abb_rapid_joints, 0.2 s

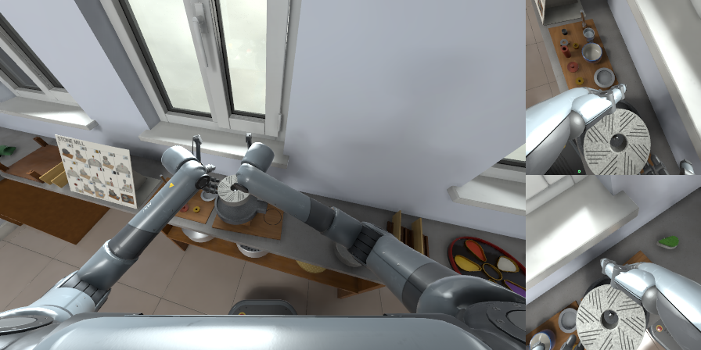R joints 36 16 -51 101 26 -89 150, 551 85 251, 19 73 -65, 28 -68 -68, 7, tips 71 87 86, 29 108 119, 6 114 127, -18 109 120. L joints 12 37 -24 120 37 -87 131, 545 148 255, 25 -75 -61, -24 -66 72, 8, tips 71 -87 86, 29 -108 120, 6 -115 127, -18 -108 121. Torso joints 771. Base. Head 0 50. Camera 128 1 781, 64 0 -77, 0 -100 0
T_ROB_R: MoveAbsJ [35.8,15.7,-51.0,101.0,26.3,-89.2,150.3], vmax, fine, tool0;
T_ROB_R: g_MoveTo 7.5;
T_ROB_R: Set_thumb [70.5,87.3,85.7];
T_ROB_R: Set_index [29.4,108.1,119.2];
T_ROB_R: Set_middle [5.6,114.3,126.7];
T_ROB_R: Set_ring [-18.2,109.5,120.1];
T_ROB_L: MoveAbsJ [12.0,36.5,-24.4,119.7,36.6,-86.5,131.2], vmax, fine, tool0;
T_ROB_L: g_MoveTo 8.2;
T_ROB_L: Set_thumb [70.7,-86.9,86.1];
T_ROB_L: Set_index [29.4,-108.5,119.6];
T_ROB_L: Set_middle [5.6,-114.7,126.8];
T_ROB_L: Set_ring [-18.1,-108.3,120.7];
Set_torso [771.1];
Set_base [0.0,0.0,0.0];
Set_head [0.1,50.0];

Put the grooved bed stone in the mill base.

T_ROB_R: MoveAbsJ [33.2,14.2,-52.3,98.6,25.1,-82.1,150.4], vmax, fine, tool0;
T_ROB_R: g_MoveTo 0.0;
T_ROB_R: Set_thumb [70.8,87.1,85.7];
T_ROB_R: Set_index [29.6,108.3,119.1];
T_ROB_R: Set_middle [5.6,87.2,130.8];
T_ROB_R: Set_ring [-15.4,74.8,124.4];
T_ROB_L: MoveAbsJ [9.6,34.3,-25.9,117.2,36.4,-79.7,130.2], vmax, fine, tool0;
T_ROB_L: g_MoveTo 0.0;
T_ROB_L: Set_index [28.9,-108.4,119.6];
T_ROB_L: Set_middle [5.6,-88.5,130.8];
T_ROB_L: Set_ring [-15.2,-73.3,124.3];
Set_head [0.3,50.0];
